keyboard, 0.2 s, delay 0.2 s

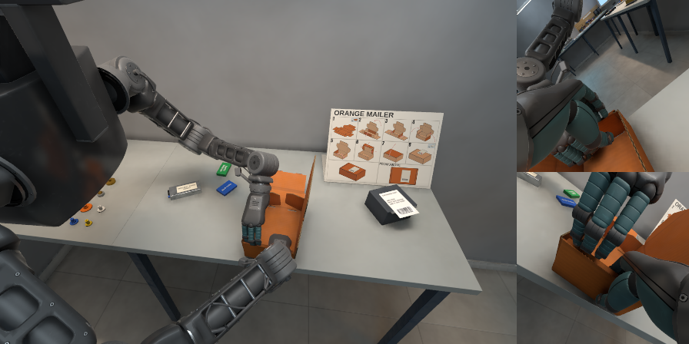R 35 731 425, 1 100 6, 19 -6 98, 3, tips 15 42 123, 22 60 124, 5 59 125, -13 59 121. L -33 666 469, 3 99 -11, 25 10 96, 27, tips 15 -24 124, 21 -67 125, 4 -67 124, -13 -69 121. Base. Camera 1607, -2 66 75, 100 2 0

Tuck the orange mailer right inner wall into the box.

R> d1 k2 j1 x3 thumb -2 -6 4 index 0 4 2 middle 0 2 1 ring 1 1 0 L> z6 index 0 -1 1 middle 0 -1 1
